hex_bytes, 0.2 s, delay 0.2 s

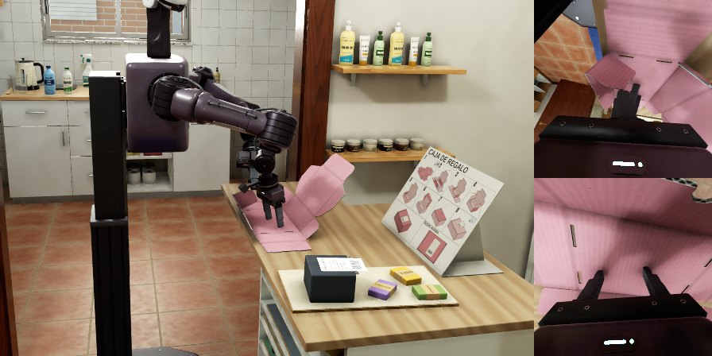R 50 691 1843, 19 98 10, -48 0 88, 69. L -24 614 1963, 7 78 -62, 97 8 21, 0. Base. Camera 1583, 1 29 96, 100 -4 0

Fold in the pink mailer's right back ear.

8017FB8008008008005EC7D78A78CE793967814FFF800800800
